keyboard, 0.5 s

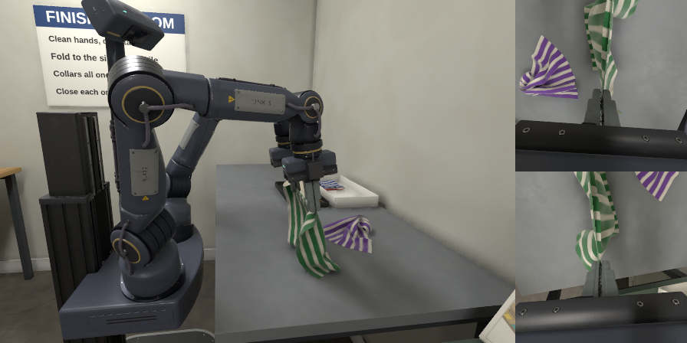R 134 217 602, 18 98 3, 97 -18 15, 2. L 111 216 753, 18 98 2, -97 18 -14, 2. Base. Camera 401, 0 22 97, 100 -1 0

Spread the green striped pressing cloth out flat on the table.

R> a50 f57 w10 k1 j2 L> a51 f56 w10 j2 z2
